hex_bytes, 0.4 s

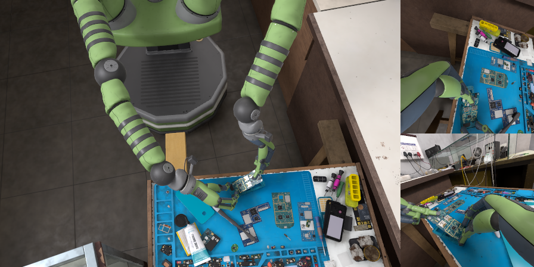R 59 1129 310, 66 69 30, 51 -11 -85, 28, tips 14 19 147, 23 62 144, 6 62 144. L 145 1085 349, -21 69 -69, -74 -57 -35, 0, tips 16 -33 147, 15 -44 144, 7 -35 78. Camera 1153, -3 91 42, 100 4 0

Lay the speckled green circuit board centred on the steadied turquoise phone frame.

801800801800800800C1D8008008008008008008008008007EA8118207E97FC801FFF7F38067F68008008007FE7FE7F3
